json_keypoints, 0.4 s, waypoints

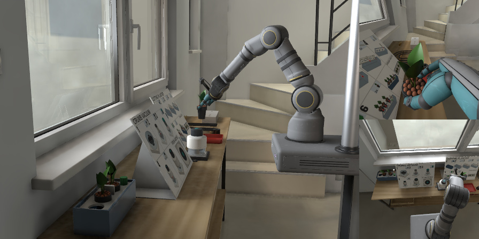R 485 -331 212, 66 -27 -70, -38 -92 0, 28, tips 13 12 104, 13 67 105, 5 37 54. Base. Camera 308 1519 487, 15 -97 -18, -99 -15 0
{"arm": {"points": [405.9, -298.5, 296.3, 493.9, -309.2, 212.0, 475.6, -353.4, 212.1], "thumb": [12.8, 11.5, 104.4], "index": [12.9, 67.2, 105.5], "middle": [5.3, 36.7, 54.4]}, "base": [0.0, 0.0, 0.000]}

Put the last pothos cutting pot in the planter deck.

{"arm": {"points": [417.0, -157.4, 316.8, 501.5, -176.8, 232.2, 488.1, -206.9, 232.2], "thumb": [13.6, 21.8, 103.4], "index": [13.7, 57.5, 104.6], "middle": [5.3, 37.5, 53.1]}, "base": [0.0, -0.2, 0.000]}
